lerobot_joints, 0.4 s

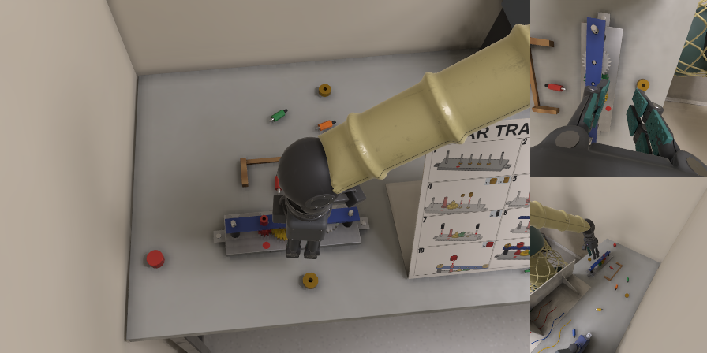R joints 119 11 53 108 -68 -55 14, 632 97 91, 1 0 -100, -92 40 -1, 41. Torso joints 606. Camera 392 236 829, 44 -14 -89, -34 -94 -2
{"j1.pos": 119.4, "j2.pos": 10.9, "j3.pos": 53.2, "j4.pos": 108.3, "j5.pos": -67.7, "j6.pos": -54.9, "j7.pos": 14.3, "grip.pos": 36, "t1.pos": 605.5}

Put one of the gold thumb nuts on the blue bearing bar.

{"j1.pos": 120.6, "j2.pos": 8.4, "j3.pos": 50.6, "j4.pos": 114.2, "j5.pos": -70.3, "j6.pos": -49.5, "j7.pos": 29.6, "grip.pos": 37, "t1.pos": 604.7}
